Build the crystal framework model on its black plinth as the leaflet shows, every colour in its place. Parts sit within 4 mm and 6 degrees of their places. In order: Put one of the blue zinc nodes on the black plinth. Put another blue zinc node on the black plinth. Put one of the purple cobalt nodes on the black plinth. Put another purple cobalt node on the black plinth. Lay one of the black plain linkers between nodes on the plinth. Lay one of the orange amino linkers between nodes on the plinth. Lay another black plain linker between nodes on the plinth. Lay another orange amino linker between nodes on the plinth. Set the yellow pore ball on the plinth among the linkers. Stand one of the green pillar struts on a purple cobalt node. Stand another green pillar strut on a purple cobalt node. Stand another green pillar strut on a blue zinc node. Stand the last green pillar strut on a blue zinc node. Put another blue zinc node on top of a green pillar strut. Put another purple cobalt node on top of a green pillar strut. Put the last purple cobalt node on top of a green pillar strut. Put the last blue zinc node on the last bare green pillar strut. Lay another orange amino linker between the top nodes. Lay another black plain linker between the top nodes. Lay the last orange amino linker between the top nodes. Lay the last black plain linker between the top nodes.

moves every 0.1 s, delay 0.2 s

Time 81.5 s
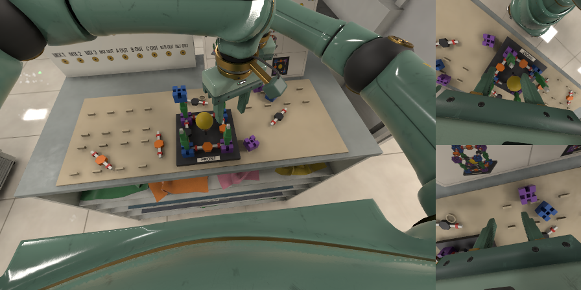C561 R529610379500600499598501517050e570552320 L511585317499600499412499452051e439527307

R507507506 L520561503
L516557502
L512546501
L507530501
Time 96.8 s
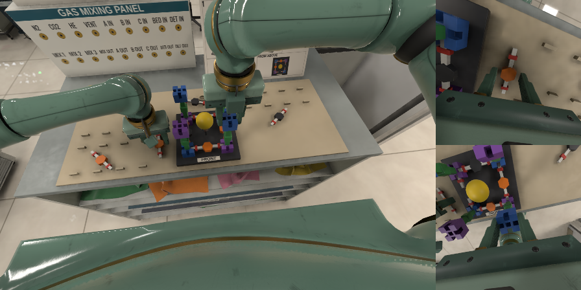C561 R507590315500600500599500514035e579536320 L453625320500600500402500478043e390560284

L500502499
hold
hold
hold
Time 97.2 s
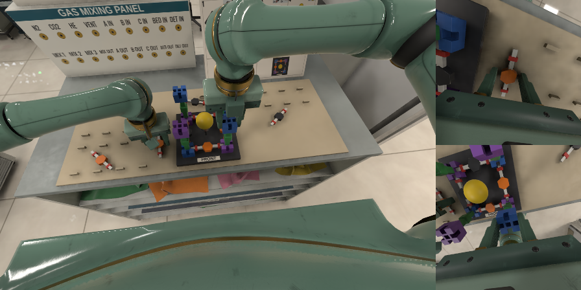C561 R507592315500600500599500514035e580538320 L453626320500600500402500478043e390561284

R500500499500500500512 L500499500500500500460
L500499500500500500460
L500499500500500500470
hold
R500493500 L500500499
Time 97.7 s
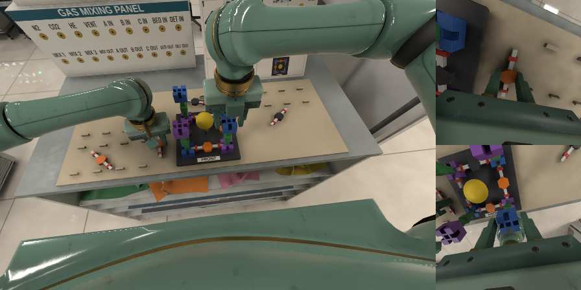C561 R507592315500600500599500514047e580538320 L453626320500600500402500478028e390561284

R500480501500501500500
R497473506500507500500
R492475513498516500500
R487483520497523501496e487487502
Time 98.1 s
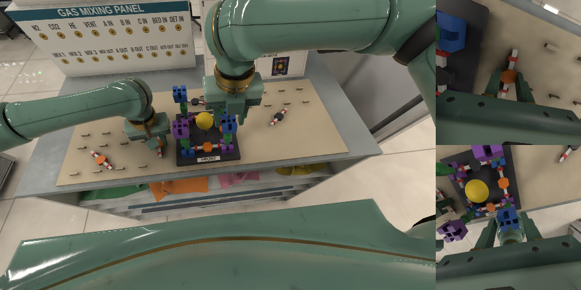C561 R507588315500600500599500513047e579535320 L453626320500600500402500478028e390561284

R485491524496526501500
R485496525496528501500
R485498526497529501500
R484499526497529502500
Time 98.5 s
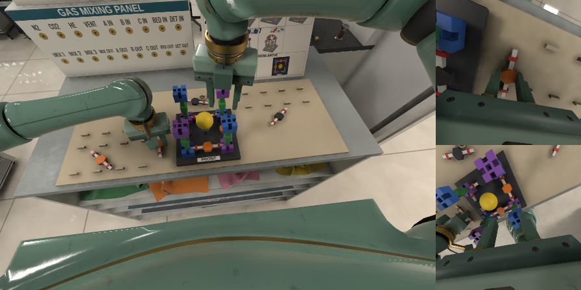C561 R503581321500600497599500489043e575528320 L453626320500600500402500478028e390561284

R484500526497529503500
R484500527498529503500 L501491500
R484501527498529503500 L502476500
R484507527498528503500e484508502 L506459502
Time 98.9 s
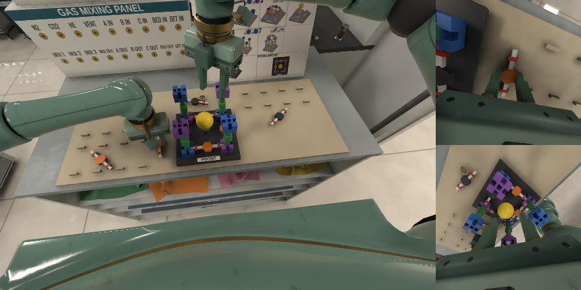C561 R496580333495600491584499445043e569526321 L453626320500600500402500478028e390561284

R484518527499528503500 L515447504498502499500
R484527527499529504500 L523440506497503499500
R484532528500529504500 L527438507497503500500
R484533528500529504500 L529440507497503500500
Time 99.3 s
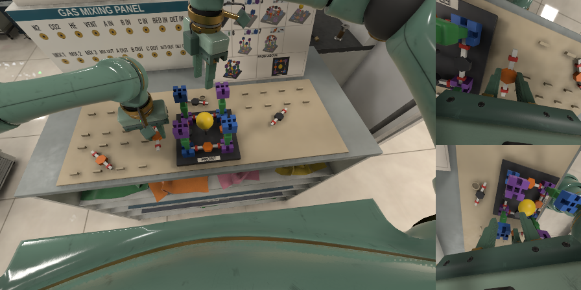C561 R490583344489599491559499419043e562528322 L455615320500600500402500478028e391553288

R484534527500529504500 L531444507497503499500
R484537527501528504500e478509498 L531459508497504499500
R485543526501526504500e473503496 L531480508497504499500
R488542523502522504500e472507497 L524496506498503499500
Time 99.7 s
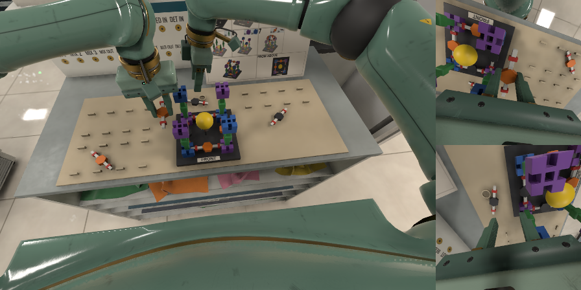C561 R483596355482598495521499402043e554536322 L465590323500600496401500483028e400536296

R492537517502516503500e480514496 L513501503
R495526509502509502500 L503500500500500500500
R498512503
L500499499500500500500
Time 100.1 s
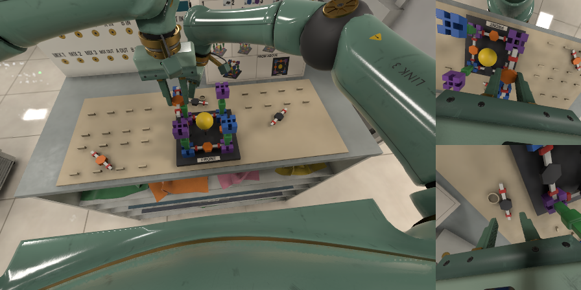C561 R477614365477597503484499401043e543540320 L476583326501600492401500488028e409533301

hold
hold
hold
R499505498 L499501499500501500500
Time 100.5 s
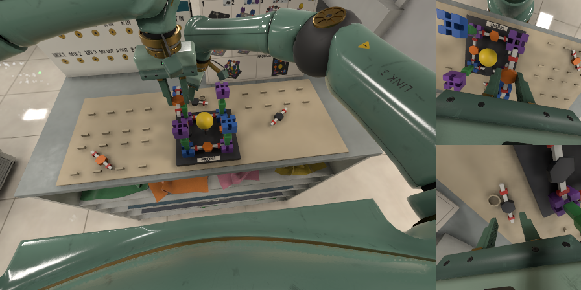C561 R476617366476597504481500402043e542542320 L476583326501600492401500487028e409533301

R499510497500499500500 L499502498
R499515497 L499502498500501500500
R500517499 L499502498500501500500
R500516499 L499505499
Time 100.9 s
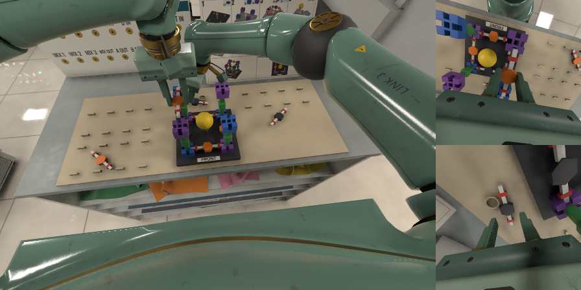C561 R476620366476597504482500402043e542543319 L476583326501600492401500488028e409533301

R500511500 L500509500
R500507500 L500511501
R500504500 L500512502501500500500
L500510501503500500500
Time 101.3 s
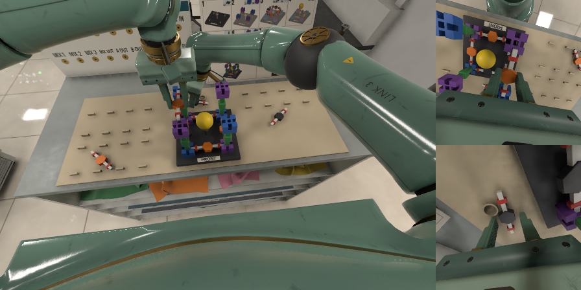C561 R476626366476597504482500402043e540548318 L476586326501600492401500489028e409535301

L500508499506500501500
L500505498506500501500
L500503498504500501500
L500502499
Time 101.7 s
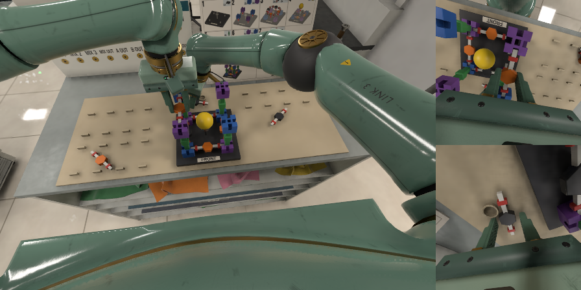C561 R476627366476597504482500402043e540549318 L476590326501600496401500489028e408538301

hold
hold
hold
L500500500500500500500
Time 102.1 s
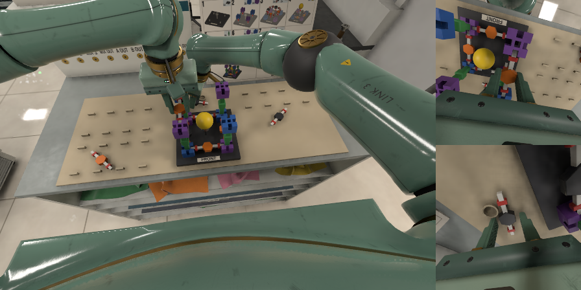C561 R476627366476597504482500402043e540548318 L476591326500600500401500489028e408538301

hold
hold
hold
hold
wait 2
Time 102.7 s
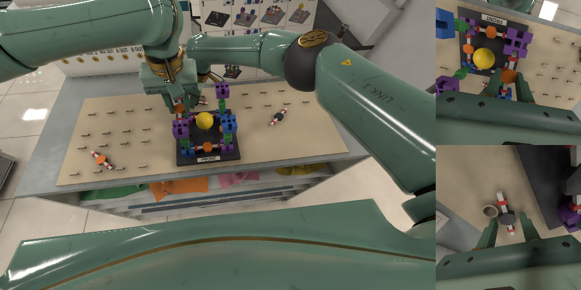C561 R476627366476597504482500402043e540549318 L476591326500600500401500489028e408538301

hold
R500500499500500500460 L500500500500500500513
R500500499500500500460
R500500499500500500471
L500499499
R500497500 L500497499
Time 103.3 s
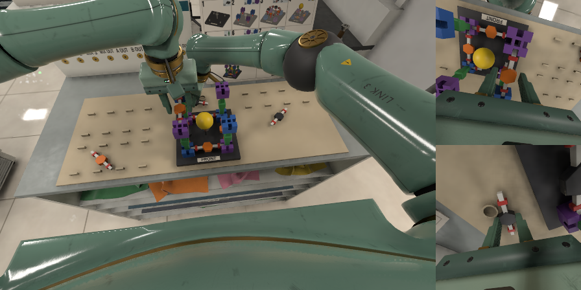C561 R476627366476597504482500402028e540548318 L476591326500600500401500489041e408538301

R500484499 L496487498500499500500
R500468498 L489477495500496500500
R501452495500499500500e509457506 L472481490500489499500
R501445490500498500500e508442502 L454494485500483500503
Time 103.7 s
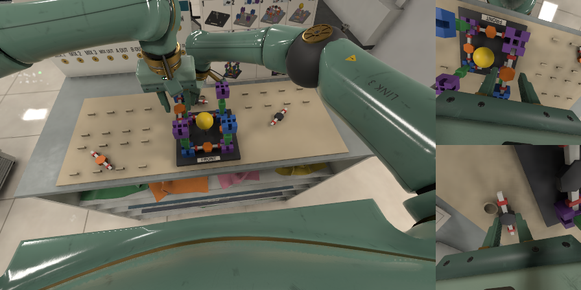C561 R476625365476597504482500402028e541547318 L475589326500600500401500489041e407537300

R502443484499497499500e506437497 L444512482500480500500
R504444479499496499500e509440493 L442527482499480500500
R507445476499496499500e510444489 L443535482499480500500
R508448472499496499500e510448486 L444536482500480501500
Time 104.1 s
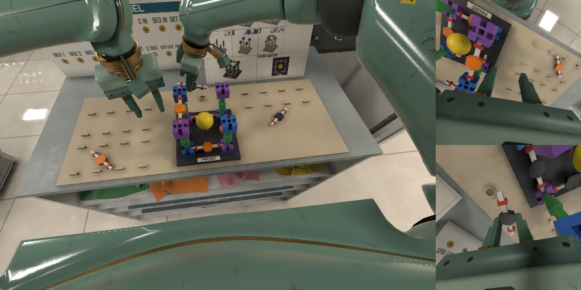C561 R477601361476597504485501401028e545526320 L456587320501600500406501465044e393534291

R510458463499494498500e512452483 L444536481500480501500
R511468454499492497500e514456481 L444534482500480501500
R513484446499491497500e513463481 L444535482500480501500
R514494443499491497500e511468481 L446534482500480501500
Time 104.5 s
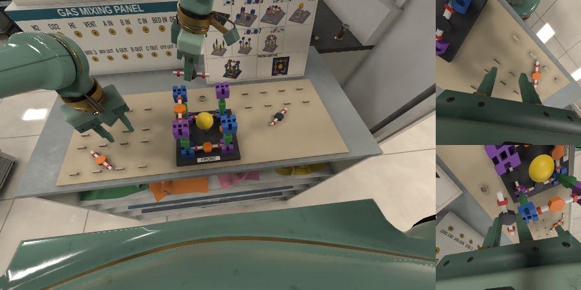C561 R480583351477597503491501400028e550503314 L436601314501600500418501442044e375542272

R515501442499491497500e507471480 L454529485500483501500
R514504444499491498500e503474480 L466521489500488500500
R513508451499491498500e499480483 L481511494500494500500
R510509462499493498500e496487488
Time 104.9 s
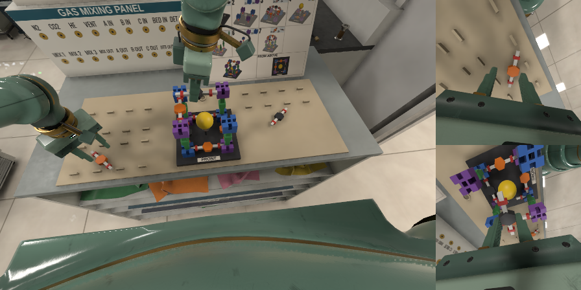C561 R487580326482598500505501400028e555488305 L413615306500600500439500421044e367545254

R506507478e497494494 L500500500
Re499498498
hold
hold
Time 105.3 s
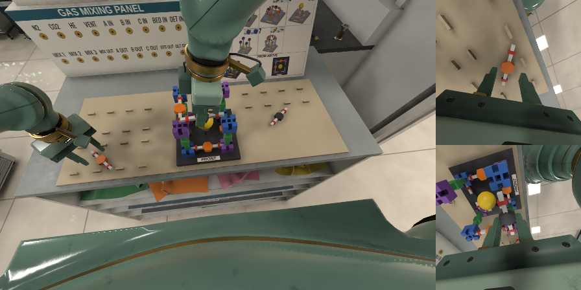C561 R490583313484599498512500401028e554482300 L409617305501600500441500419044e366545250

hold
R501500499500499500500 L501505500
R502501500 L502511500
R503502500 L502517500
R503503501 L501518500
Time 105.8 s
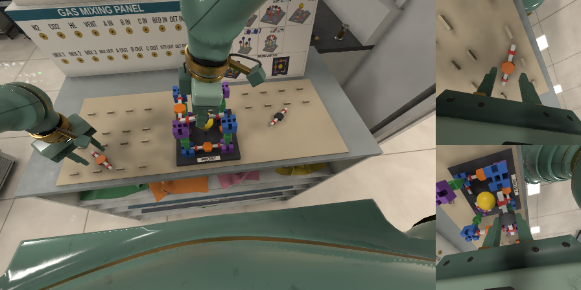C561 R490583313484599498512500401028e554482300 L410617305500600500441500419044e366546250

R502505500 L500515499
R501508500 L500510500
R499511499 L500505500
R498512499
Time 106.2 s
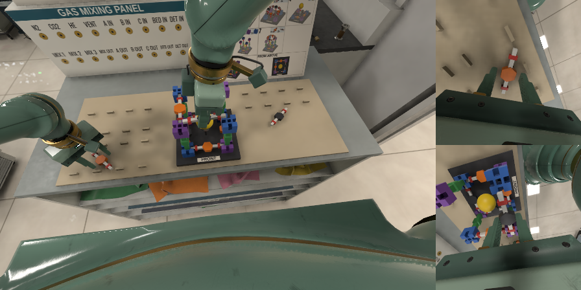C561 R491584313484599498513500401028e554483300 L410624306501600500441500419044e366548251

R499510500500500503500
R501508500500500506500
R502505500500500506500
R501503499499500504500
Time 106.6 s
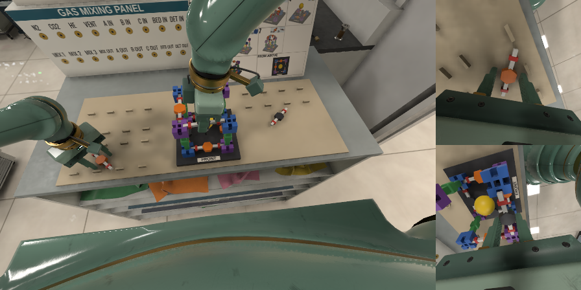C561 R491589313482598498513500401028e552485302 L410626306501600500441500419044e367549252

hold
hold
hold
hold
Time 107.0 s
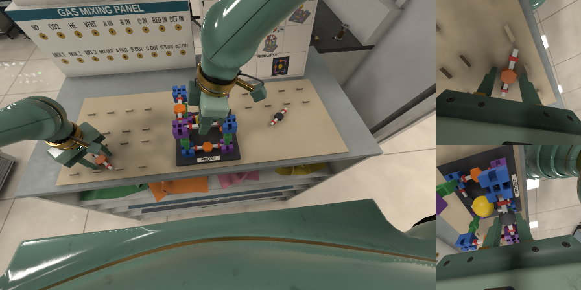C561 R491590313476597497513500401028e555486304 L410626306501600500441500419044e367549252

hold
R501500500
hold
hold
R501500499
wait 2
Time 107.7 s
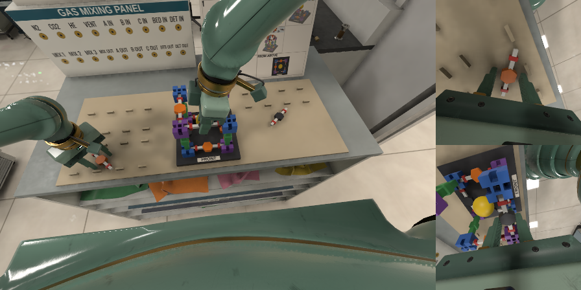C561 R491591313476597497513500401028e555486304 L410626306501600500441500419044e367549252

hold
R500500500500499500513 L500500499500500500460
L500500499500500500460
L500499499500500501470
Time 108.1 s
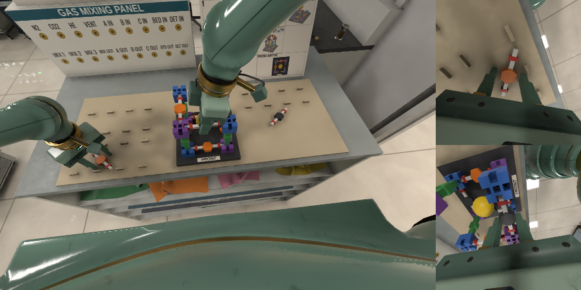C561 R491591313476597497513500401033e555486304 L410626306501600500441500419044e367549252

hold
R502493500 L501493500
R507481503501498499500 L502480501
R518474509501495498500 L510468504500498499500
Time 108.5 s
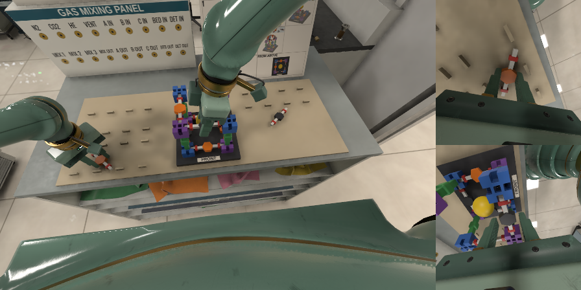C561 R491591313476597496514500401041e556486304 L410626305500600500441500419028e367549252

R534476517501490496500 L524462510500494499500
R547486525501486495503 L537461517499490499500
R552500529501484494500 L546462522499488499500
R551515528501485494500e539526510 L549463523499487498500e521485546
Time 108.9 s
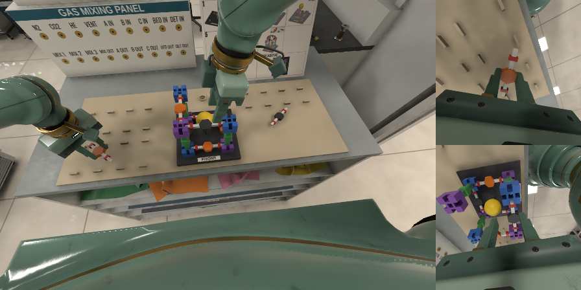C561 R499582317479598496521501402041e566485303 L414615308501600500444501417028e367546254

R547527525502486494500e536535514 L549464522499487498500
R545534524502486495500e534541514 L549463522499487498500
R544537524502487495500e533545511 L550463523499487498500
R544538524503487495500e533548507 L550464523500486498500
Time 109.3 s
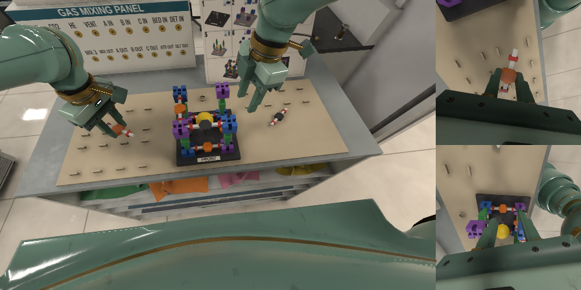C561 R520588329488599494544500410044e583495306 L436598318502600499462500407028e375540272

R544537524503487495500e531548503 L551465523500486498500
R543537524503487495500e526543500 L552470523500486498500
R543537524504487496500 L555479524500485498500
R540535522504487496500 L557489526501484498500
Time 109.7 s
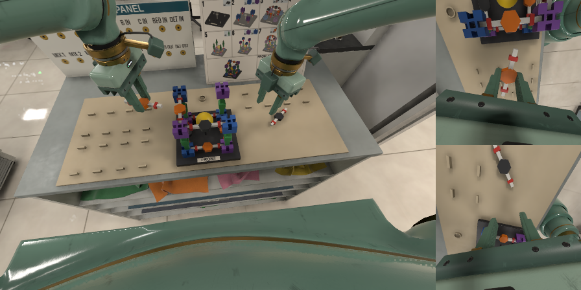C561 R538603339495600495561499420044e597515310 L456584327504600499482500402028e389530289

R534529519503489497500e514525495 L558498528501484498500
R525520513502493497500e509523497 L552505525501486498500
R513510506502497498500 L540511518501489498500
L525512511501493498500
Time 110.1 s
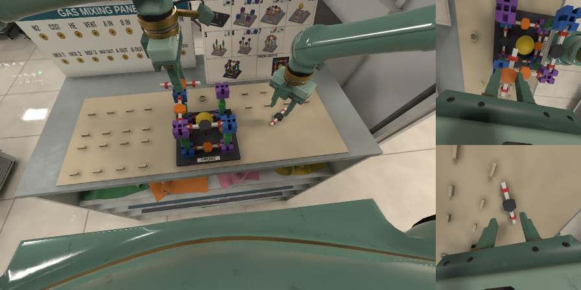C561 R553617348499600499573500432044e604527308 L480580338506600499504499400028e411524301

L510508505
R499499500500500500500
hold
hold
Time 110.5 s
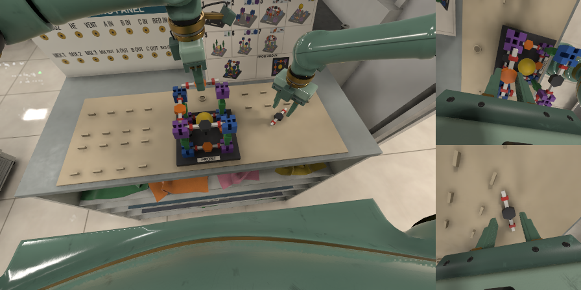C561 R555618349500600500574500433044e605531308 L489584343508600501513500401028e422527305

R500504498500499500500 L501501500
R500509497 L502503501
R501515498500499500500 L501506501
R501518500 L500507500
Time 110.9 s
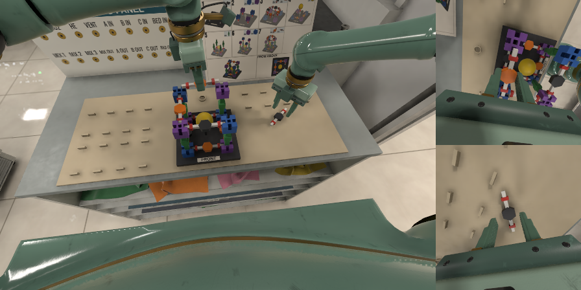C561 R555619349500600500575500434044e605531308 L489584343508600501512500401028e422527305

R500516500 L498509499
R499511500 L497511499
R499506499 L498510499500500503500
R500503499 L500507499500500506500
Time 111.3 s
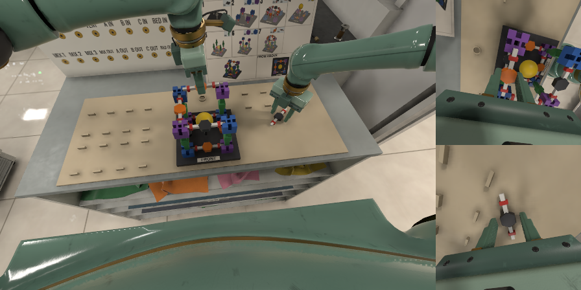C561 R555626349500600500575500434044e604535309 L489588343508600501512500401028e422529305

L501505500500500506500
L501504500500500504500
L500502499500500502500
R499500500 L500501499
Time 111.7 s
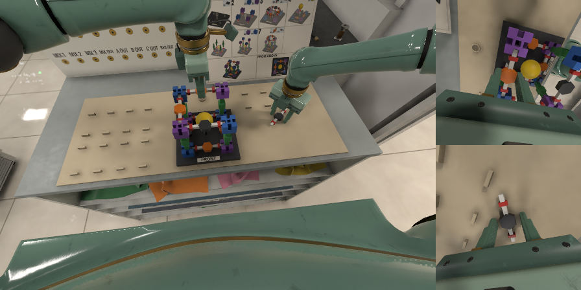C561 R555628349500600500575500434044e603536309 L489591343501600500512500401028e425530306

hold
hold
hold
hold
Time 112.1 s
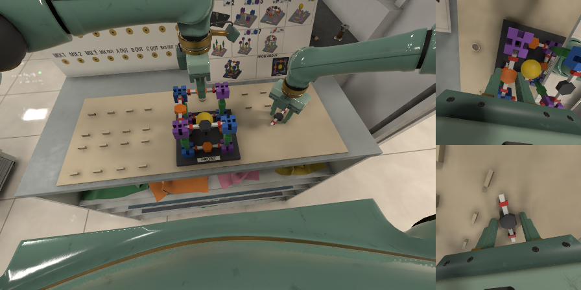C561 R555628349500600500575500434044e604536309 L489591343500600500512500401028e427529306

R500499499500500500460 L500501500500500500513
R500499499500500500460
R500500500500500500467
R500500500 L500499499
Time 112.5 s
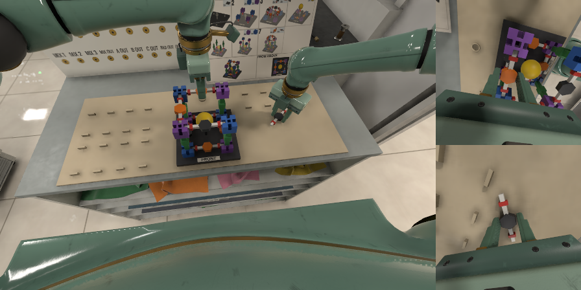C561 R555628349500600500575500434029e604536309 L489591343500600500512500401042e427529306

hold
R500492499 L497491499
R499479499 L493480498
R490467496500495500500 L479474494
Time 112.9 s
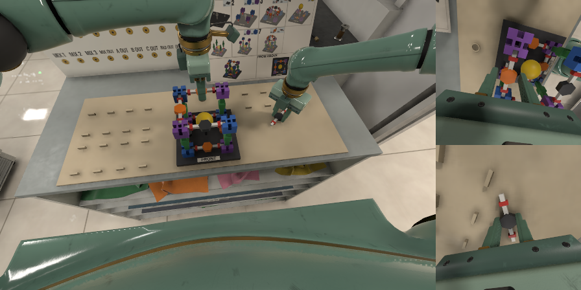C561 R555628349500600500575500434028e604536309 L489591343500600500512500401041e427530306

R478460491499489501500 L460476489
R465459487499484501500 L444484486
R457460485498481501500 L437493484
R454462484498479500500 L435501483
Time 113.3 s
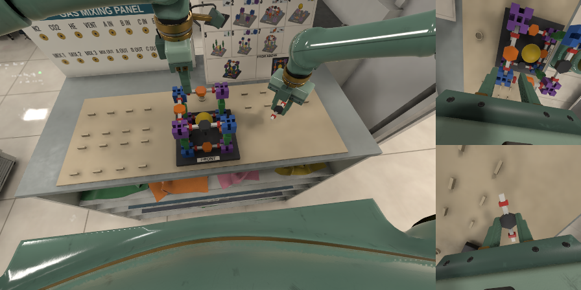C561 R549614346499600500581501442028e604530308 L477582340500600501512501401041e418524304

R454462483497478500500 L435506483499500500500
R453462482498478501500 L435508483
R453463482498478501500 L436509483
R454465482497478500500 L443508485
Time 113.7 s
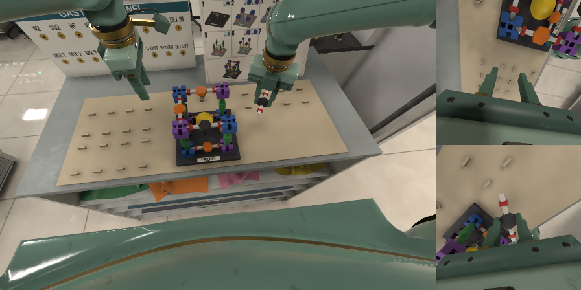C561 R531598340499600497595499469028e596522312 L452582334501600501512501401041e395525292

R454467482497478500500 L455507488
R460477484498480500500 L472504492
R468492487498484501500 L487502496
R480501492499490501500
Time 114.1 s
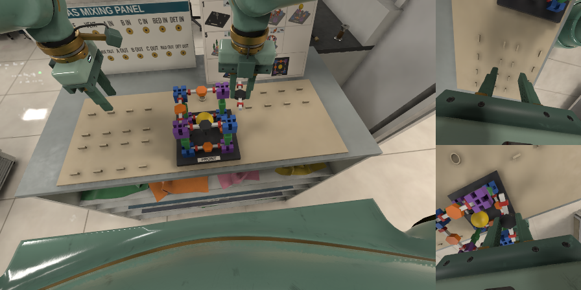C561 R512584332501600493600499500028e582514316 L430585328501600500512500401041e380529278

R491503497
R498500499500499500500 L501499500
hold
hold
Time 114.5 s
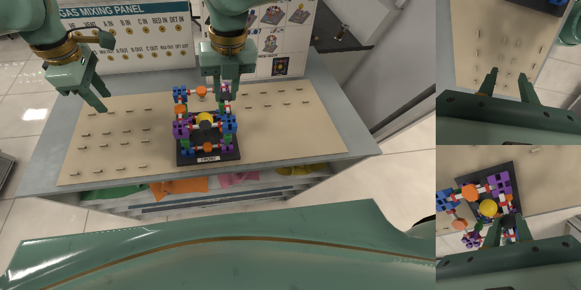C561 R505584329501600492599500512028e574514317 L429586328500600500512500401041e378529275

hold
R501501500
R501501500500499500500
R501502499500498500500
R501502499
R501505499
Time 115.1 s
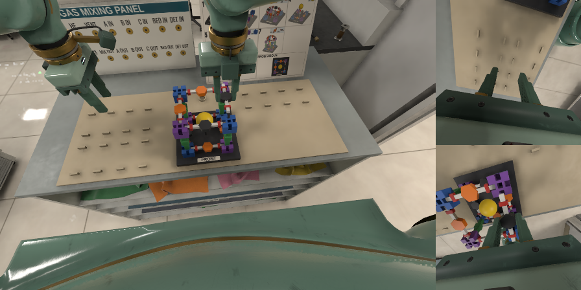C561 R505584329501600492599500513028e573514318 L429586328500600500512500401041e378529276

R501508500
R500511501
R500511502501500500500
R500510501503500501500
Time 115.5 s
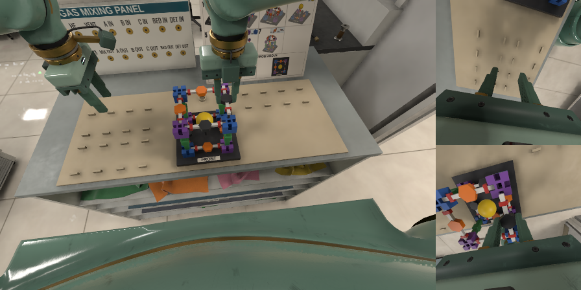C561 R505586329501600492599500514028e574515318 L429586328500600500512500401041e378529276

R500508499506500501500
R500505498506500501500
R500503499
R500501499502500500500
